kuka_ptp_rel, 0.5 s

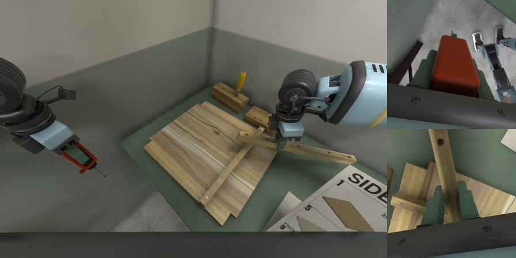R joints 127 50 -108 108 -89 91 -25, 466 -295 114, -10 -21 -97, -99 14 7, 21. L joints 134 71 -99 130 99 -92 32, 378 308 189, -1 0 -100, -46 -89 1, 42. Torso joints 406. Base. Head 0 50. Camera 191 0 516, 64 0 -77, 0 -100 0

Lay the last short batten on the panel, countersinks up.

R: PTP_REL {A1 4.71, A2 -15.26, A3 4.12, A4 -2.63, A5 3.07, A6 1.87, A7 -5.67}
R: GRIP(0.0)
L: PTP_REL {A1 -0.38, A2 6.00, A3 -0.80, A4 -1.60, A5 -1.69, A6 -0.56, A7 -0.81}
L: GRIP(31.8)
